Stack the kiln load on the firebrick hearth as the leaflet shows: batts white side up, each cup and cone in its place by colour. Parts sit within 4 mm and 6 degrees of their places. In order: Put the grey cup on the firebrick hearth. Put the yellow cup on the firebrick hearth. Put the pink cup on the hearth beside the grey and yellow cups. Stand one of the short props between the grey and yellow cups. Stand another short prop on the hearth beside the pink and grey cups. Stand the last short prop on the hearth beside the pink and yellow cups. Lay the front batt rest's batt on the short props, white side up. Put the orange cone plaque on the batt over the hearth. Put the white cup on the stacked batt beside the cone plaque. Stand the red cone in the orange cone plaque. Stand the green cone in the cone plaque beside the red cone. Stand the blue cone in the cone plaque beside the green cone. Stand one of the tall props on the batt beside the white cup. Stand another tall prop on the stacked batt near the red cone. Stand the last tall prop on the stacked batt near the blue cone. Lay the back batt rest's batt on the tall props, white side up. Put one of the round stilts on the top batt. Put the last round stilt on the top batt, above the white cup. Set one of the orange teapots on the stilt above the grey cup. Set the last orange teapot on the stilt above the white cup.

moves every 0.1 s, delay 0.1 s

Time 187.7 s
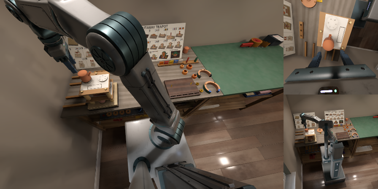C559 R418585347500600500541500409063e492529302

R500500499 B487500536
B485499542
B483499548
B481499553
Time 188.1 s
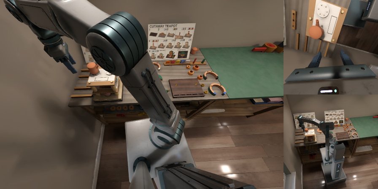C559 R418586347500600500541500409063e492529303

R500500499 B479499557
B477499563
B475498568
R500499499 B474498573
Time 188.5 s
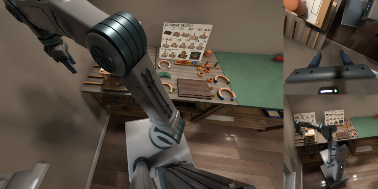C559 R418586347500600500541500409063e493529304

B472498577
B471497579
B470497583
R500500499 B469497584
